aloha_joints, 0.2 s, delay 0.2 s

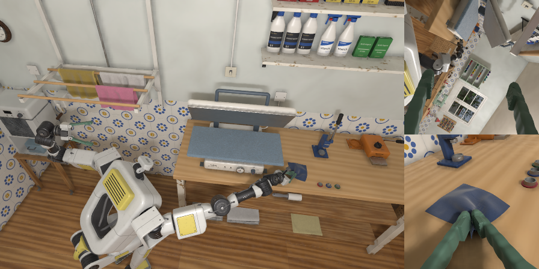R joints 143 25 -44 15 -34 -22 -130, 1097 -530 860, 91 -10 -39, -11 -99 1, 2. L joints 136 134 22 112 -27 77 -75, 118 278 1184, 79 -59 -15, 32 19 93, 124. Torso joints 18. Camera -33 -965 2213, 45 57 -69, 79 -61 1
[2.366, 2.336, 0.384, 1.955, -0.477, 1.337, -1.303, 1.00, 2.494, 0.431, -0.768, 0.268, -0.601, -0.376, -2.274, 0.01, 0.018]

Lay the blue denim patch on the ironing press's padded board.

[2.365, 2.337, 0.385, 1.954, -0.476, 1.337, -1.302, 1.00, 2.408, 0.597, -0.810, 0.664, -0.705, -0.487, -2.040, 0.00, 0.017]
